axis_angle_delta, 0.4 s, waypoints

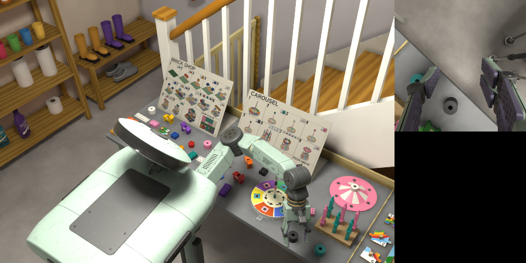R 375 -393 159, -28 -21 -94, -62 79 0, 60. Base. Camera -459 -635 1448, 59 45 -67, 56 -82 -6

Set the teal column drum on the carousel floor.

position: 5.8 -3.6 -4.1; rotation: -0.36 0.30 0.88 25.0
